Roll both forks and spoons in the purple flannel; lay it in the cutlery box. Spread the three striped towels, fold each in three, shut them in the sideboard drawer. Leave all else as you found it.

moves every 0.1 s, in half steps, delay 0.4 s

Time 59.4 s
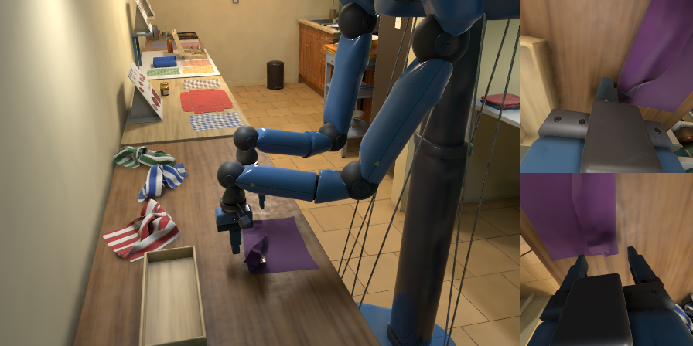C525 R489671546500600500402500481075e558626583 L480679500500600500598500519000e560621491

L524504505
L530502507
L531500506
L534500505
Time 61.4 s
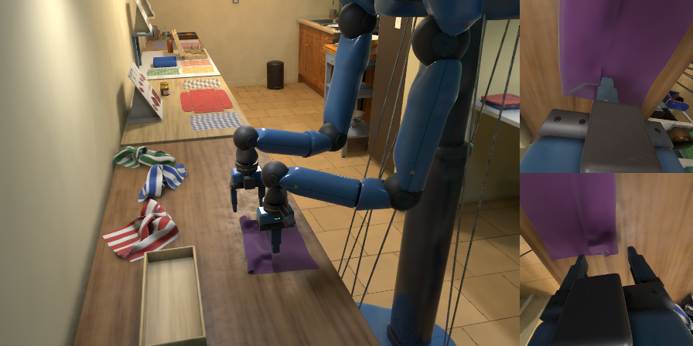C525 R489671546500600500402500481075e558626583 L509681504500600500598500519000e588628488

L505486496
L501494498
hold
hold
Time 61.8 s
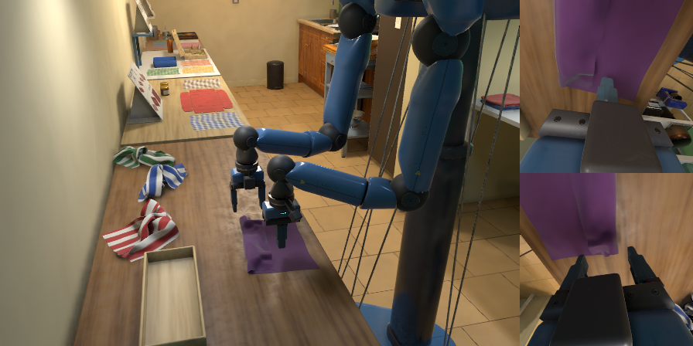C525 R489671546500600500402500481075e558626583 L512676502500600500598500519000e590628487

hold
R500500500
R500502500e502492501 L500500500e500490500
Re503480502 L500502500e503480500
Re503474502 Le503472500
Re505470504 Le503468500
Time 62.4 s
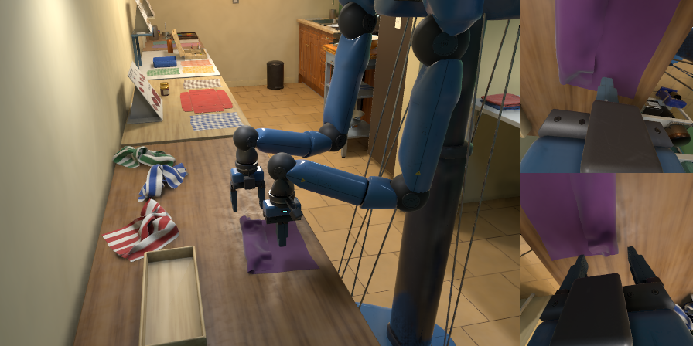C525 R489671546500600500402500481075e558626583 L512675502500600500598500519000e590628487

Re503466502 Le503466500
Re503466502 Le503466500
Re503468502 L500498500e503468500
R500498500e502474501 Le501474498
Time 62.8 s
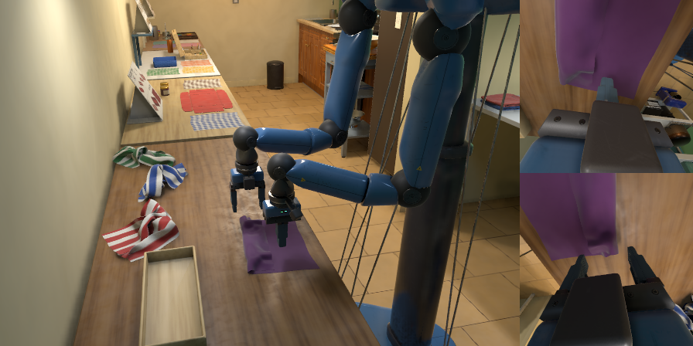C525 R488671546500600500402500481075e558623584 L512675502500600500598500519000e590624487

Re502482501 Le500482500
R500498500 L502498501
hold
hold
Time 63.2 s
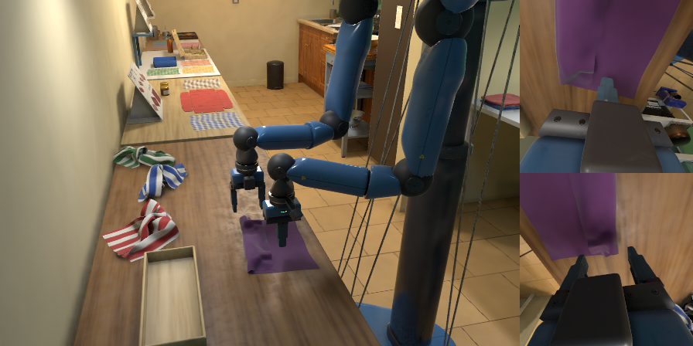C525 R489671546500600500402500481075e559614584 L512675502500600500598500519000e591615487

hold
R501498498500500500496 L501500498500500500540
R502498487 L501498496501500498540
R504500471 L500498490500500497540
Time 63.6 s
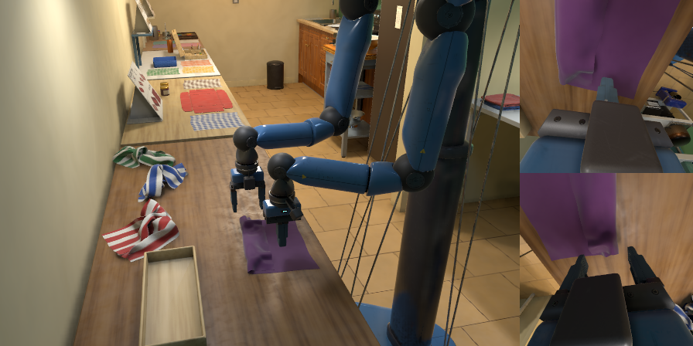C525 R488671546500600500402500481075e559613584 L512675502500600500598500519000e591614487

R507502448500502500500 L500496483501500496540
R509506429500504500496 L500494477502500491540
R509510424500504500500 L498494473503500490500
R509516432500504500497 L497494470502498487500
R508522446 L498494473502500487500
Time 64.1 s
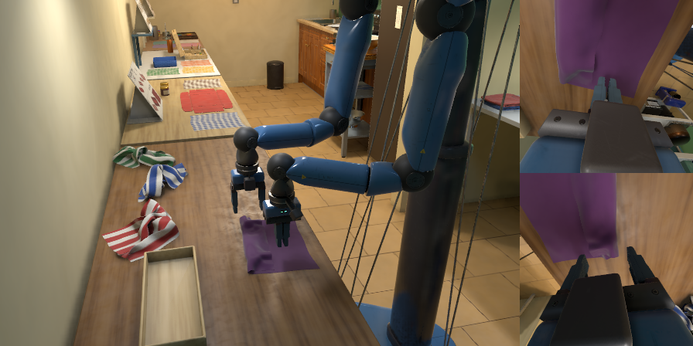C525 R489671543500600500402500481071e558613583 L512675501501600500598499519015e591614487

R506526462 L494494481502500487500
R503526480 L494494485502500487500
R500524493 L492494487501500488500
R500522500 L491494486501500488500
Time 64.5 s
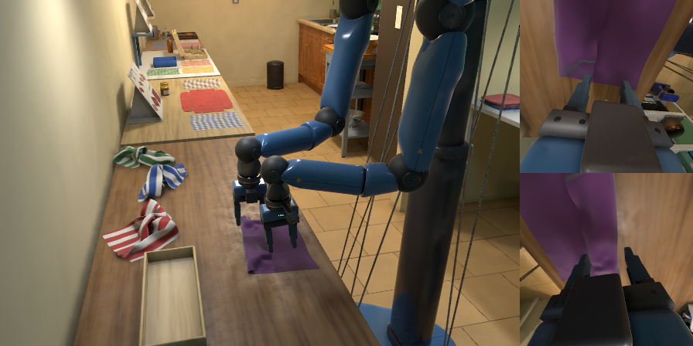C525 R491674526500600501401500484064e553611575 L512673495510599502597489520055e585614487

R502520501 L490494487502500487500
R500520500 L488496489502500487500
R500520500 L487496490501500488500
R500514500 L488496493503500490500
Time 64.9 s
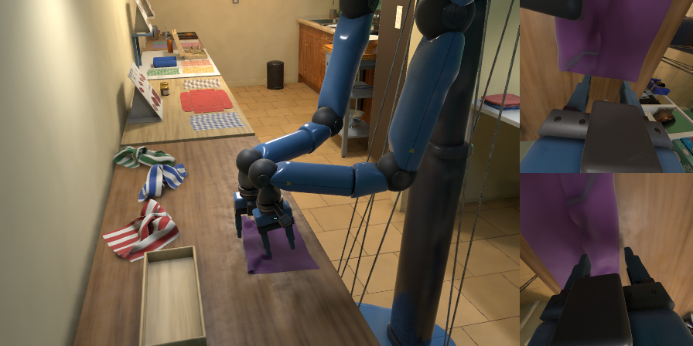C525 R492680522500600501401500484064e551610573 L510672491520598504596480519055e578613487

R500510500 L491496496502500491500
R500508500 L494496498500500493500
L496498499501500496500
R500500500
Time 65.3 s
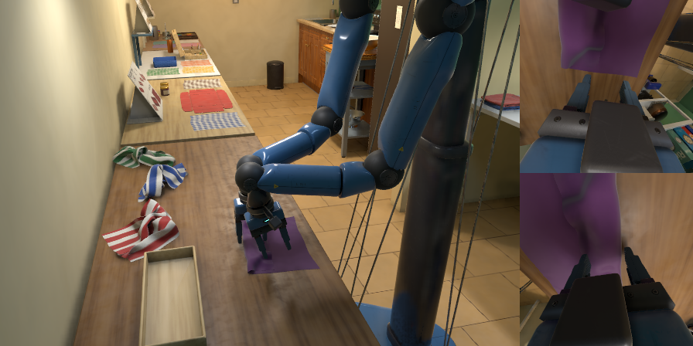C525 R492685522500600500401500484064e551610573 L508672489528596505594471519055e571611486

hold
hold
R500498500500500500497
L500500500
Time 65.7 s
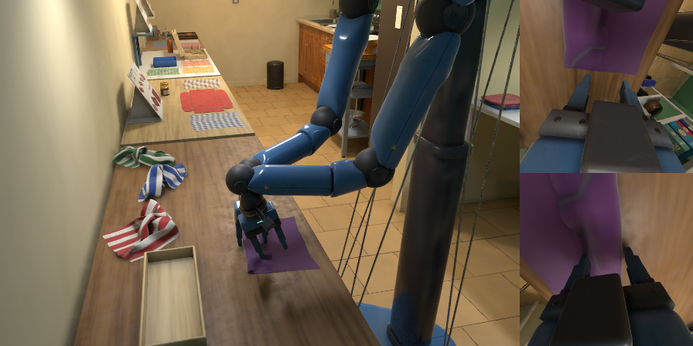C525 R491686522500600500401500484064e551609572 L506671488534594506592466518055e566610486

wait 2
R502500501500500500497
hold
R500500500500500500497
hold
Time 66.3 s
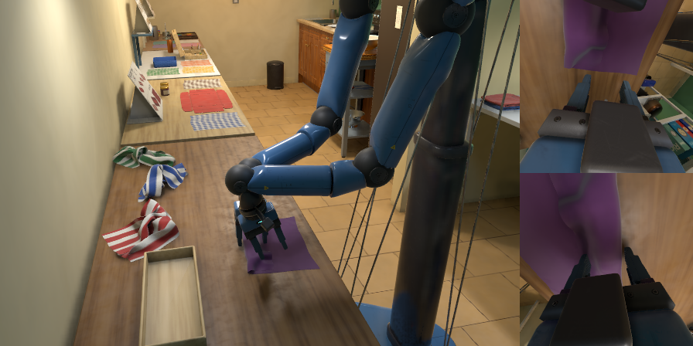C525 R491686522500600500401500484061e550609572 L506671488534594507592466518055e566610486

R500500500500500500497
hold
R500500500500500500497
hold
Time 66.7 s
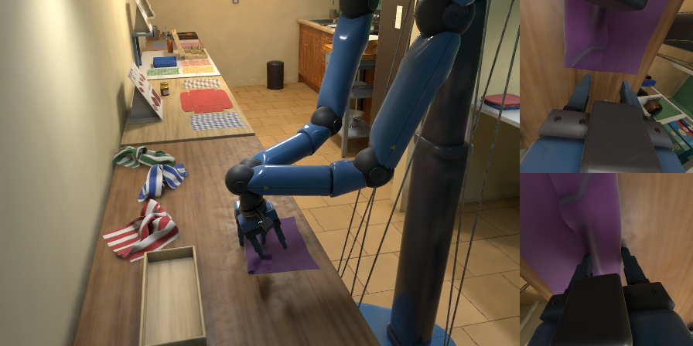C525 R491686522500600500401500484055e550609572 L506671488533594507592466518055e566610486

R500498500500500500497
hold
R500500500500500500497
hold
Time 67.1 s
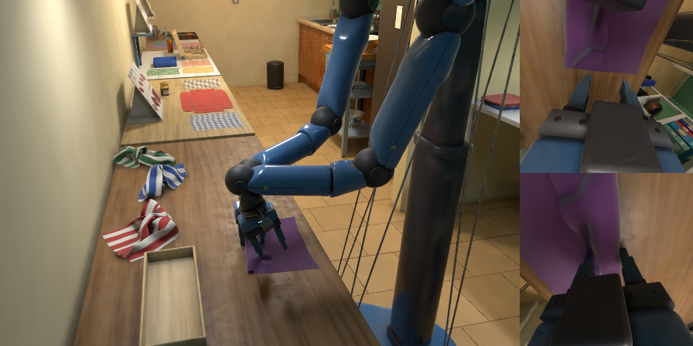C525 R491687522500600500401500484049e550609572 L506671488533594507592466518055e566610486

R501500498500500500497
hold
R500500500500500500497
hold
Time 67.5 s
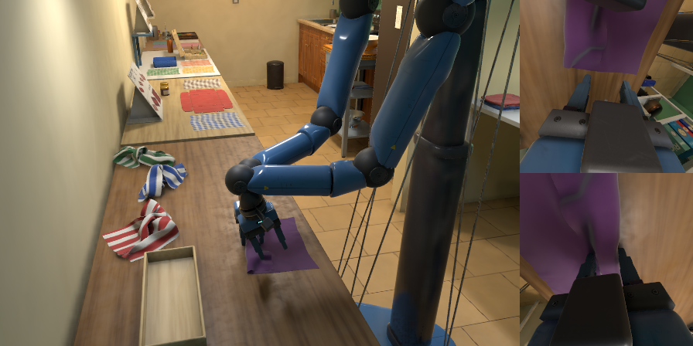C525 R491686522500600500401500484043e550609572 L506671488533594507592466518055e566610486

R500500500499500502497
hold
R502500501500500500497
hold
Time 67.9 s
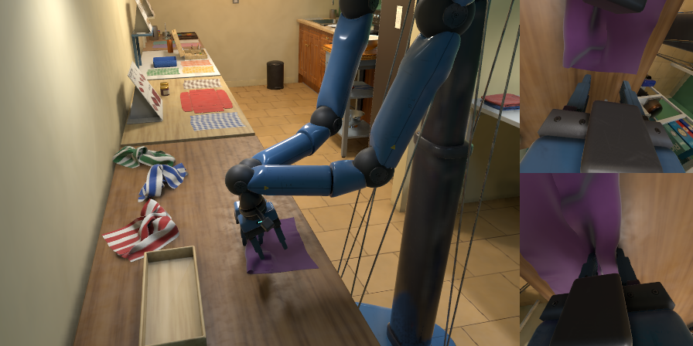C525 R492686522500600500401500484037e550609572 L506671488533594507592466518055e566610486

R500500500500500500497
hold
R500498500500500500497
hold
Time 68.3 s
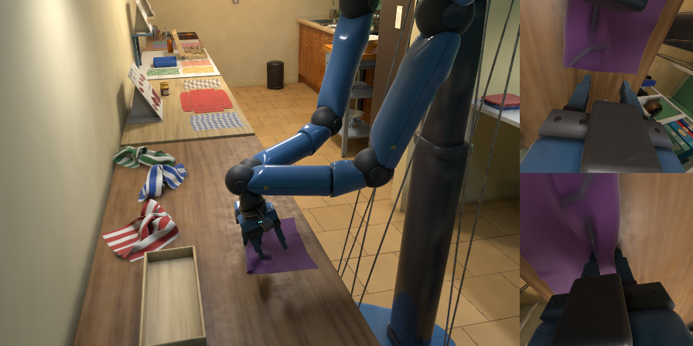C525 R492686522500600500401500484031e551610572 L506671488533594507592466518055e566610486

R500500500500500500497
hold
R500500500500500500497
hold
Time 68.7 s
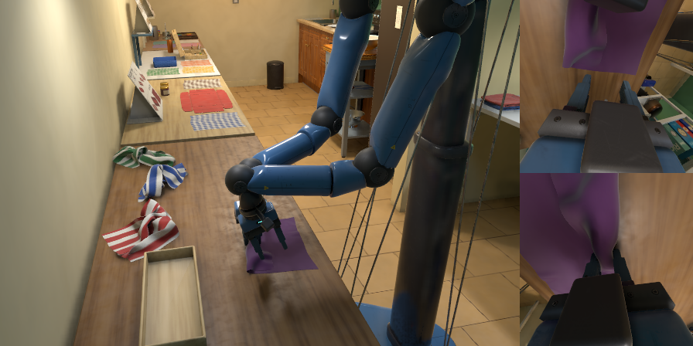C525 R492686522500600500401500484026e551610572 L506671488533594507592466518055e566610486

R500500500500500500497
hold
R500500500500500500497
hold
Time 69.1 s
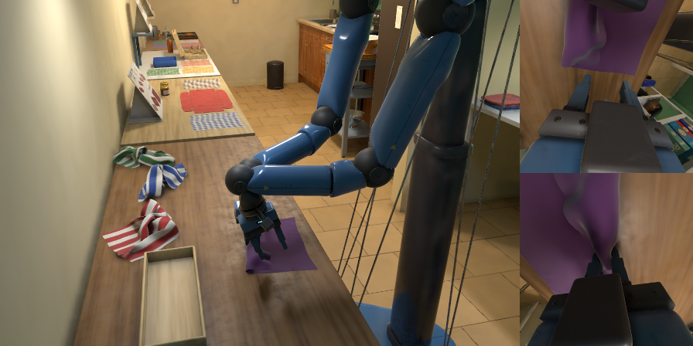C525 R492686522500600500401500484021e551610572 L506671488533594507592466518055e566610486

R500500500500500500497
hold
hold
hold
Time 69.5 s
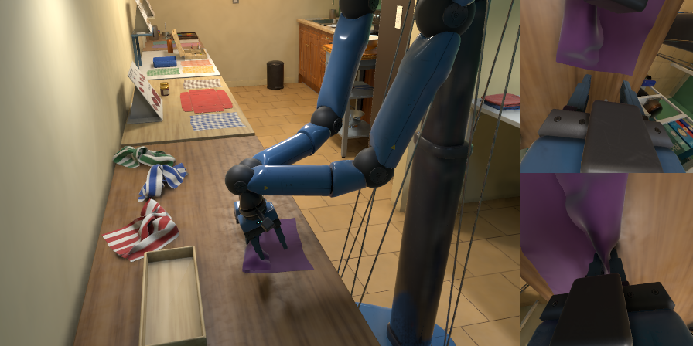C525 R492686522500600500401500484016e551610572 L506671488533594507592466518055e566610486

hold
R500498500500500503500
R500498500498500506500
R500498500496500512500
R500496503497498518500
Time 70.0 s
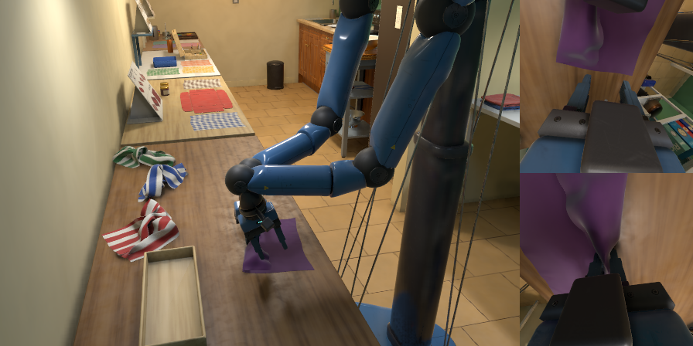C525 R492686522500600500401500484016e551610572 L506671488533594507592466518055e566610486

R502494501496498522500
R500492500495498524500
R500492500495498524497
R500492500495500526500
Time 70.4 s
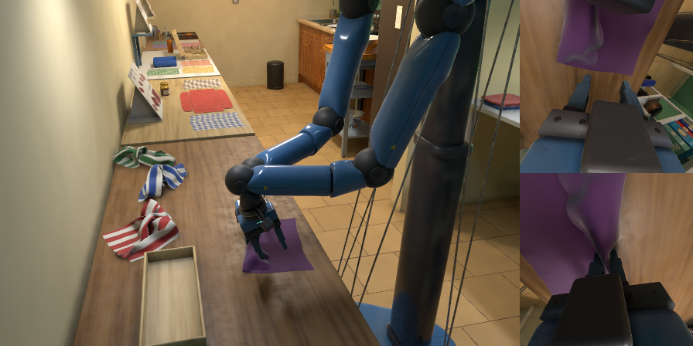C525 R491686522493600499402493484015e555611575 L506671488534594507592466518055e566610486

R500492500495500526500
R501490498495498526500
R501490498495498526500
R502490501495500524500
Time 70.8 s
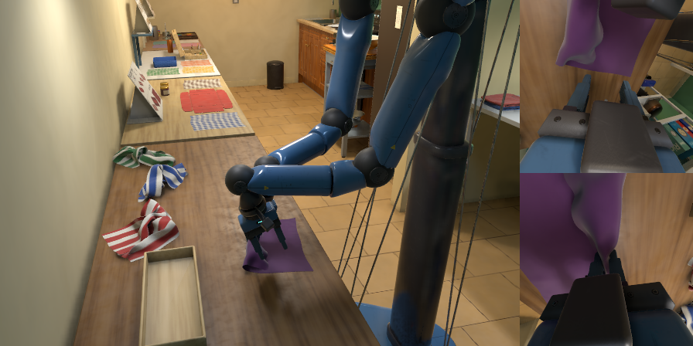C525 R491684522475597495405474483014e563613581 L506671488534594507592466518055e566610486

R502490501495500524500
R503490500495498526497
R504492501495498526500
R503494502494500525500
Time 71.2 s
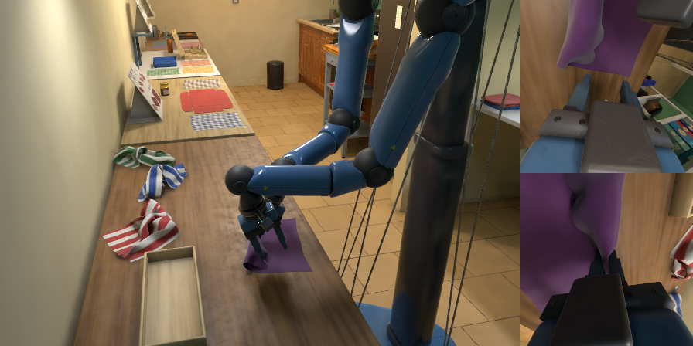C525 R491683522456589492412455483013e569614587 L506671488534594507592466518055e566610486

R504494501494500525497
R506494502496500525500
R504492501495500526500
R506492502494500525500
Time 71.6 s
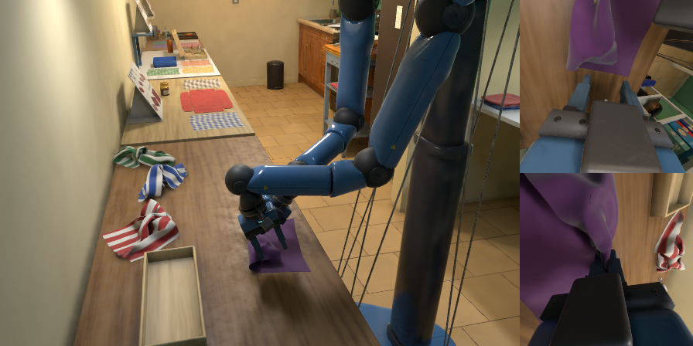C525 R492681522441580489421440484011e572615591 L506671488533594507592466518055e566610486

R507494500495500524500
R507494500495500526500
R509494502495500526500
R509494502495500524500
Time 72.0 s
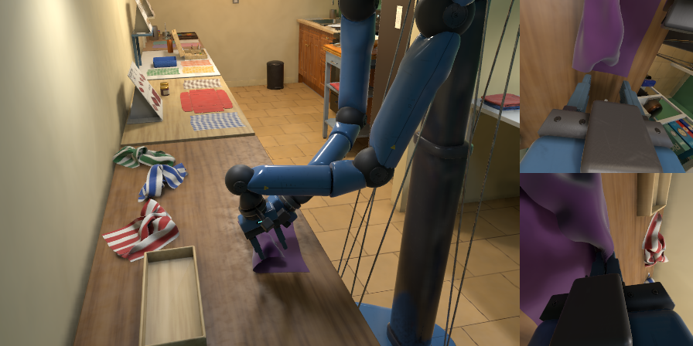C525 R493680522425564485437423487008e575614596 L506671488534594507592466518055e566610486

R510494503494500525500
R510494503494500525500
R510496503496500525500
R510498503496500525500
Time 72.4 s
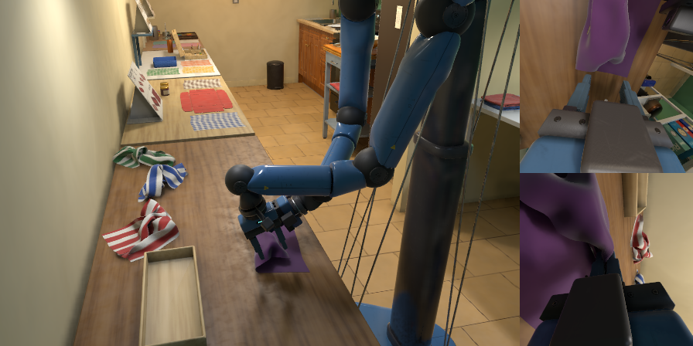C525 R494678522415550484451413490008e576614597 L506671488533594507592466518055e566610486

R512498501495500524500
R512498501496500519497
R509498502498500513500
R504498501497500508500
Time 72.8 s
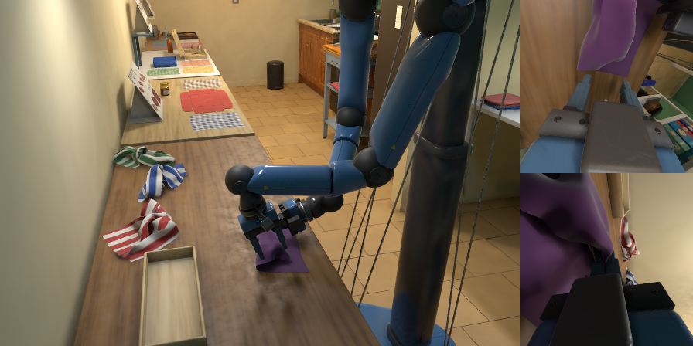C525 R497678523407532482469405493008e575614596 L506671488533594507592466518055e566610486

hold
R502500501
hold
hold
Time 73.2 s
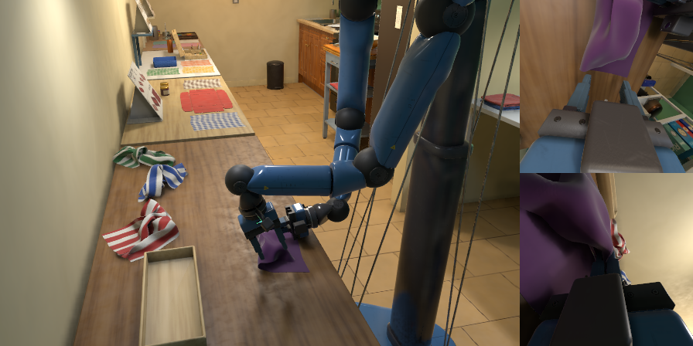C525 R499677523403517481483402496008e573615592 L506671488533594507592466518055e566610486

hold
hold
hold
hold
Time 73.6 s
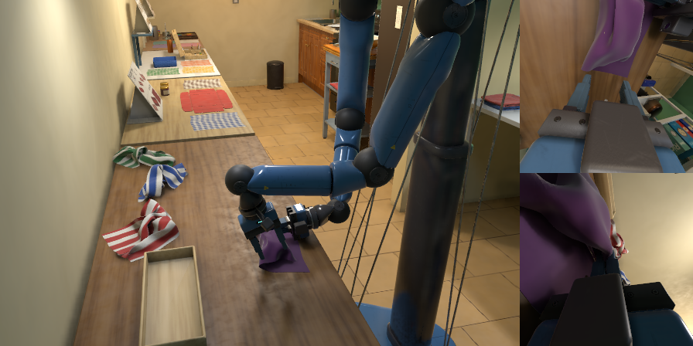C525 R499677523403516481484401497007e573615591 L506671488533594507592466518055e566610486

hold
hold
hold
hold
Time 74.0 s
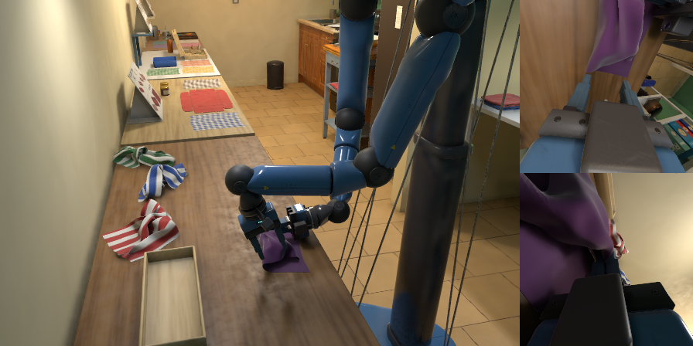C525 R499677523403516481484401497007e573615591 L506671488533594507592466518055e566610486

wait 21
R500498500501500498500
R497498500501500496500
R496500499503500490500
R492500497503500482500
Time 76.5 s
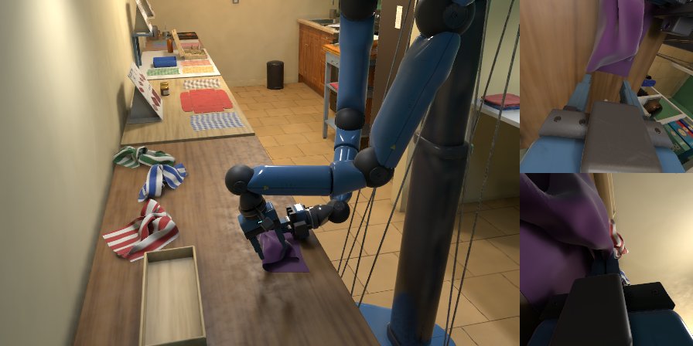C525 R499677523403516481484401497007e573615591 L506671488533594507592466518055e566610486

R491500498504500478500
R490500500505500476500
R491500498506500475500
R492500497505500474500
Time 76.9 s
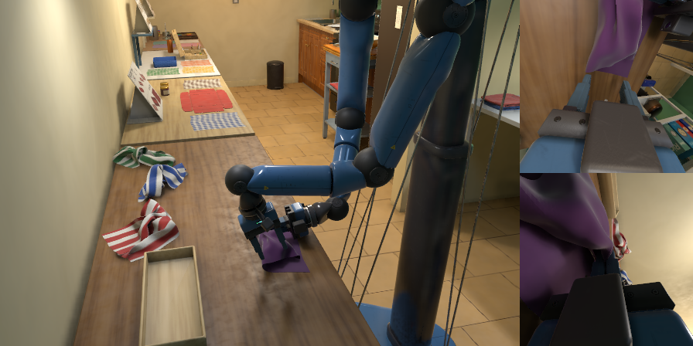C525 R498677523405524482476403495007e574615594 L506671488533594507592466518055e566610486

R492502497504500475500
R494504498505500476500
R494502498505500476500
R493502500505500474500
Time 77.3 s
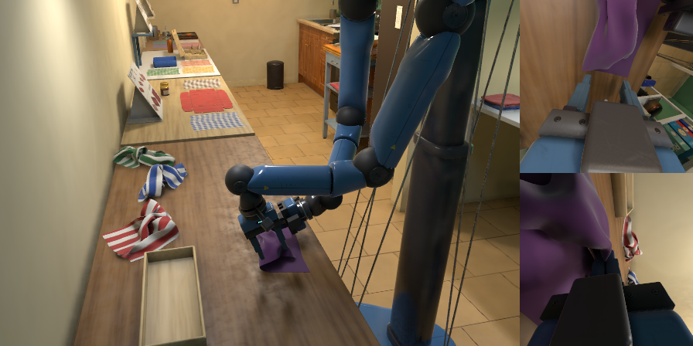C525 R496678523410541483460409492007e575614597 L506671488533594507592466518055e566610486

R493504500505500474500
R494504498506500475500
R496502499505500476500
R496502499504500475500
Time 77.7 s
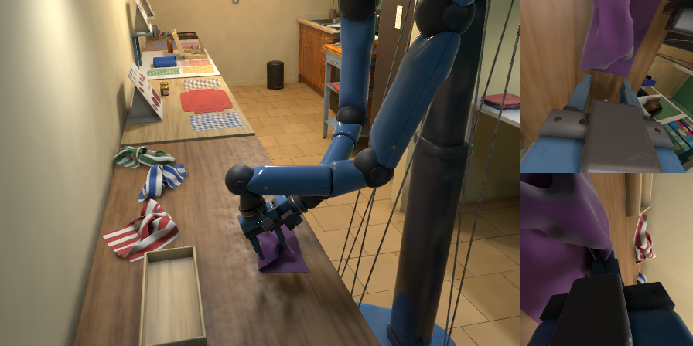C525 R495679522420558485443419489007e576614597 L506671488533594507592466518055e566610486

R496504499505500474500
R496502499505500474500
R497502498505500474500
R498504499506500475500
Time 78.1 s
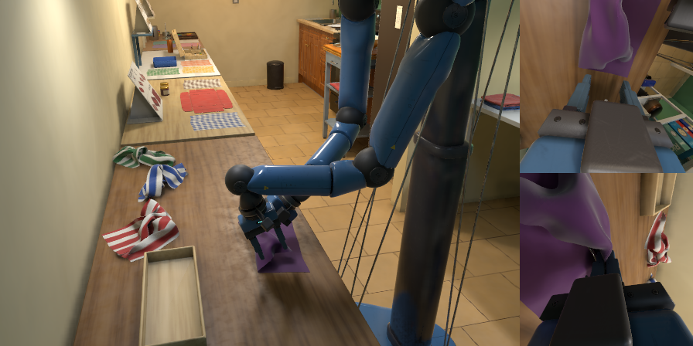C525 R493680522435575487427434486007e574615593 L506671488533594507592466518055e566610486

R497504500505500476500
R497504500504500475500
R497504500505500474500
R500506500506500475500
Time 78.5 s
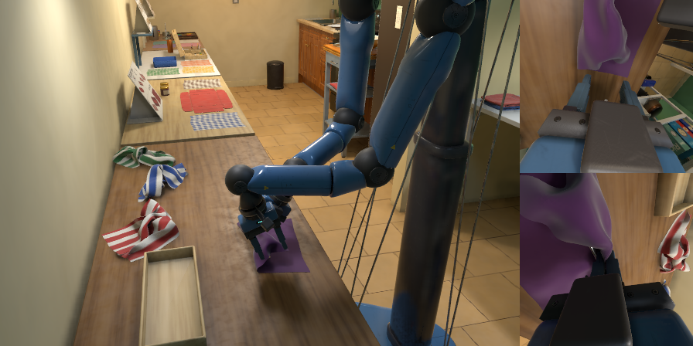C525 R492681522449586490416448483007e572615590 L506671488533594507592466518055e566610486

R500508500506500475500
R497508500505500474500
R499508502505500474500
R502512501505500474500
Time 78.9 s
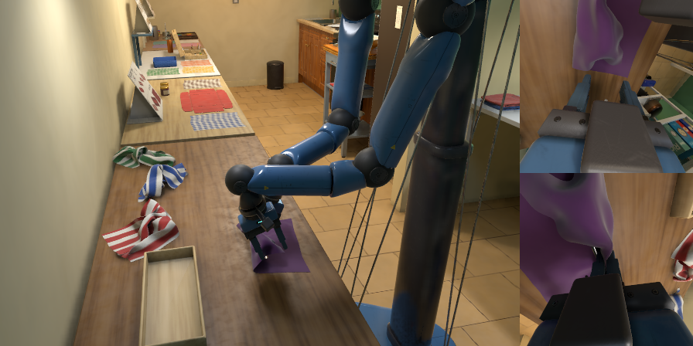C525 R492682522467594493408466482007e566614584 L506671488533594507592466518055e566610486

R503514502506500475500
R502512504506500479500
R500506500504500485500
R502508501502500491500
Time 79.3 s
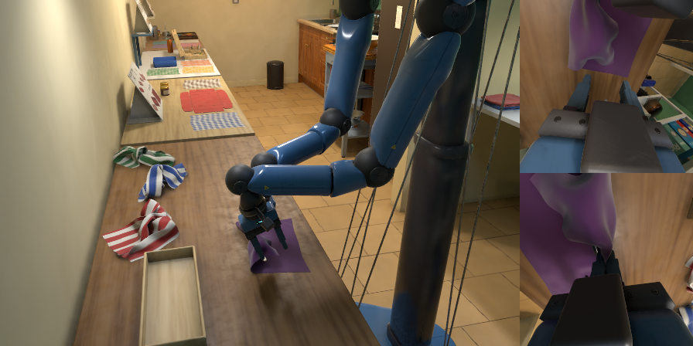C525 R491683521488599497403487480007e556612576 L506671488533594507592466518055e566610486

R503508502501500496500
R503506502
hold
hold
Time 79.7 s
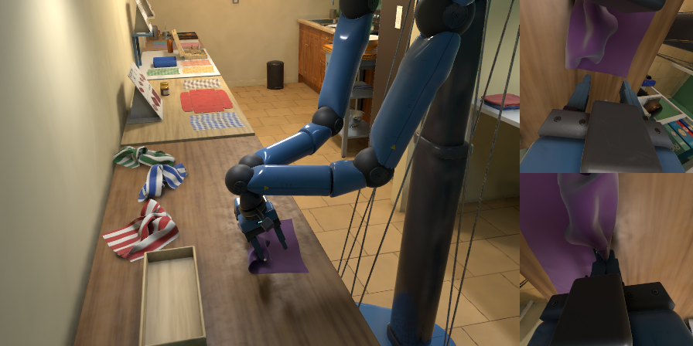C525 R491684521499600500402499480007e552610573 L506671488533594507592466518055e566610486

hold
hold
hold
hold
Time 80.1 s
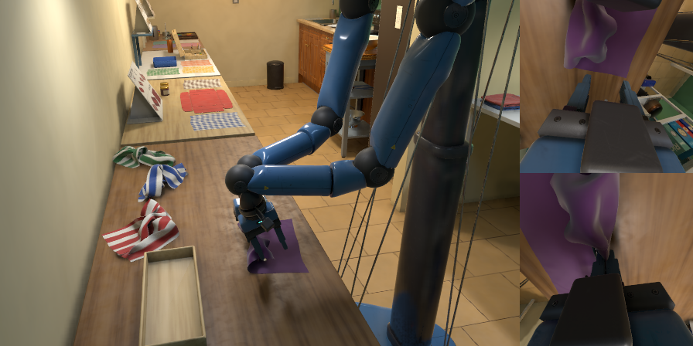C525 R491684521500600500402500480007e551610573 L506671488533594507592466518055e566610486

R503506502500500500538
hold
hold
hold
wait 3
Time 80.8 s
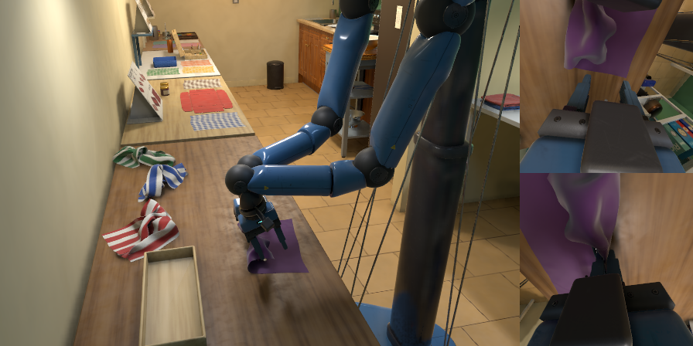C525 R491684522500600500402500480016e551610573 L506671488533594507592466518055e566610486

hold
R500498500
hold
R500496500
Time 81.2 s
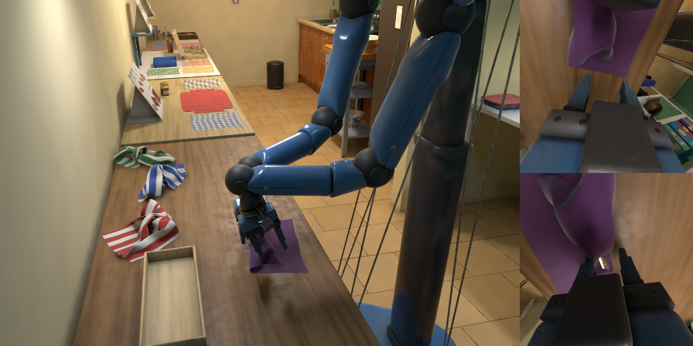C525 R491685522500600500402500480044e551610573 L506671488533594507592466518055e566610486

R500494500
hold
R502496501
hold
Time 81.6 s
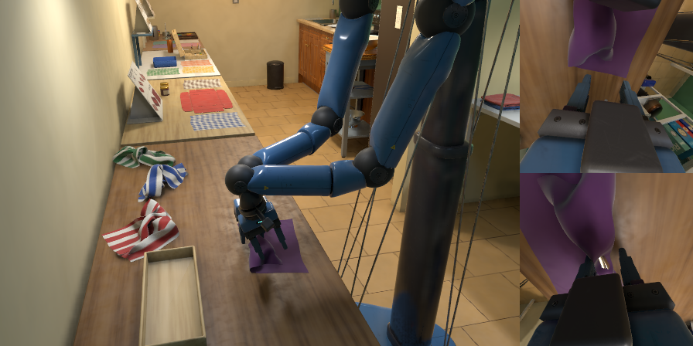C525 R491684522500600500402500480045e551610573 L506671488533594507592466518055e566610486

R500498500
R500498500
hold
hold
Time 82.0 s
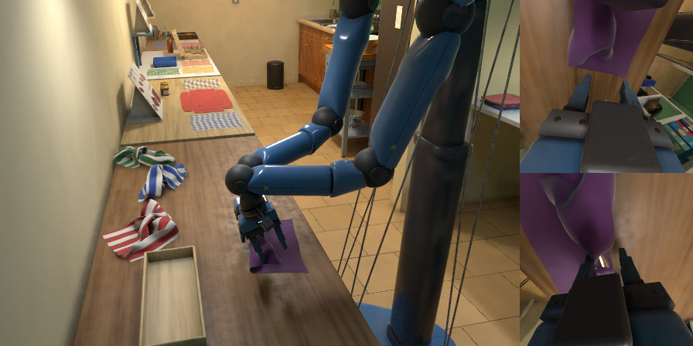C525 R492683522500600500402500480045e551610573 L506671488533594507592466518055e566610486

R500492500
R500482500
R500470500
R500462503
R499462504
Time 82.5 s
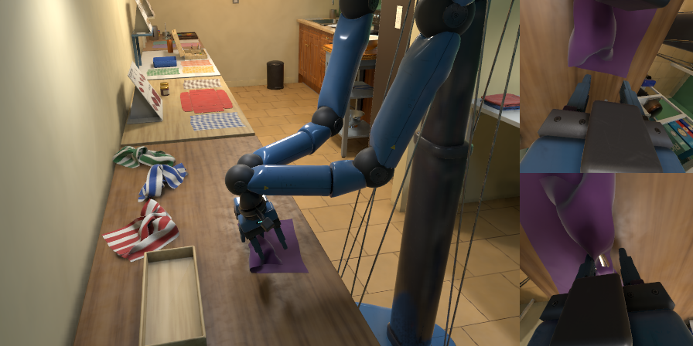C525 R492683522500600500402500480045e551610573 L506671488533594507592466518055e566610486

R498468509
R497474518
R495478526
R492482537
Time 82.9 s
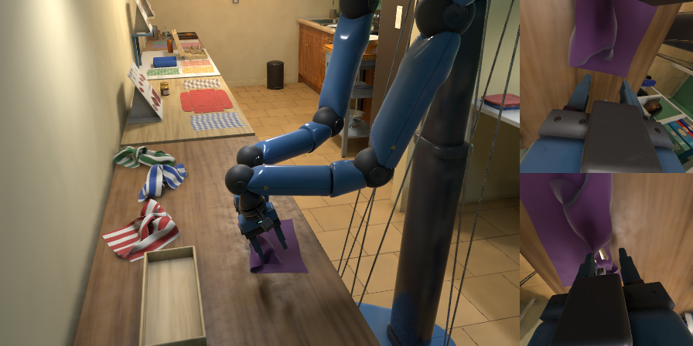C525 R491675522500600500402499480045e552610574 L506671488534594507592466518055e566610486

R492486541
R494490535
R496496522
R497500510
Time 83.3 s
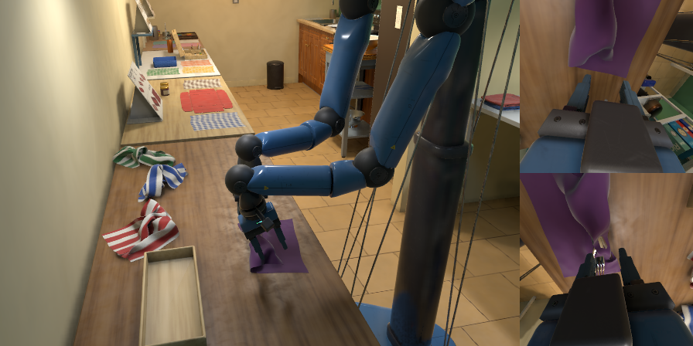C525 R491670527500600500402499480045e553611576 L506671488534594507592466518055e566610486

hold
hold
R503502502501502498497 L499502502499500504500
R507504508500506500500 L495506504498500509500
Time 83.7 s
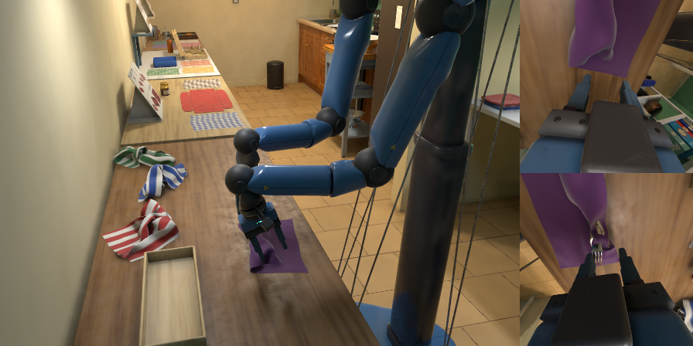C525 R489669533500600499402500480045e555612579 L506671488533594507592466518055e566610486

R512508514500510500500 L491510508497500518500
R515514516500514500500 L487514510494500525500
R517518520500518500500 L487520510493500532500
R517518520500520500500 L486522509494500535500
